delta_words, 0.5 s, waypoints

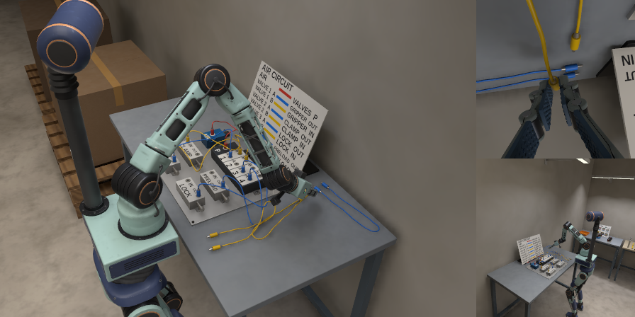R 267 1086 1228, 51 67 54, -72 -1 69, 13. Base. Camera 1161, 0 61 79, 100 -1 0

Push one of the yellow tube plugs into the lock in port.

R left 80 up 143 near 84 tipnear 4 ccw 7 tipleft 4 close 13 B500500500
